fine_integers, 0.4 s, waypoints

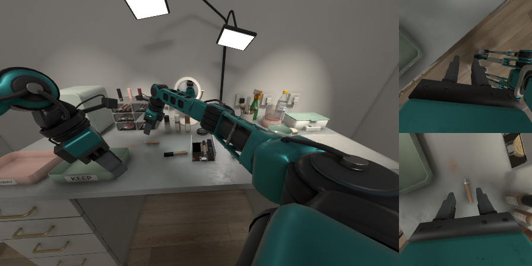R 683 -353 99, 40 17 -90, 55 -83 8, 49. L 427 -123 166, -8 -34 -94, -100 7 6, 30. Camera 100 -68 403, 58 -66 -48, -75 -66 0
68303,-35310,9907,-28784,-8953,-6887,4905,42740,-12302,16563,19356,-20576,2838,3045

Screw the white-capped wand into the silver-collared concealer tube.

70496,-34884,7961,-28833,-8052,-7455,4905,43359,-13652,16903,22884,-13521,2021,3045
